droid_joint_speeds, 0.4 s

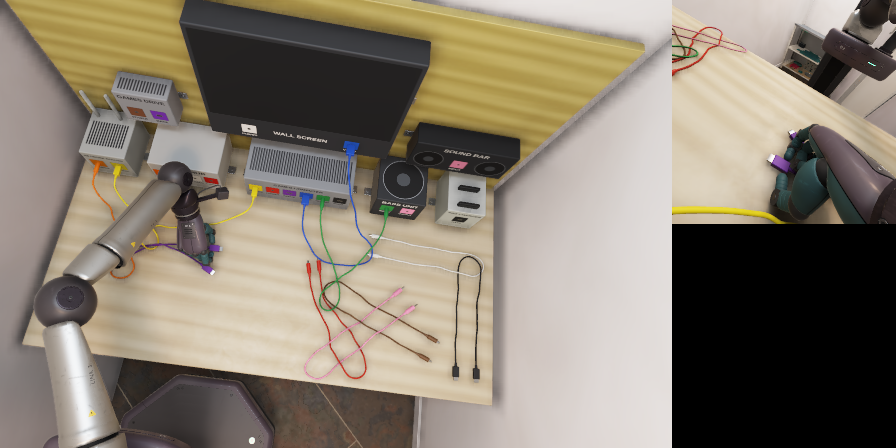R joints -25 85 -60 47 40 102 163, 593 -25 -4, 3 -24 -97, -99 -12 0, 10, tips 17 29 106, 18 64 108, 6 44 74, -10 40 66, -21 39 59. Torso joints 620. Base. Camera 310 -265 1158, 33 -6 -94, 12 -99 11

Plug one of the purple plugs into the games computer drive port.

[0.00, 0.01, 0.00, -0.01, 0.00, 0.00, 0.00, 0.96, 0.000, -0.003, -0.002, 0.001, -0.005, -0.002, 0.000, 0.000, 0.000, 0.000, 0.000, 0.000, 0.000, 0.000, 0.000, 0.000, 0.000, 0.000, 0.000]
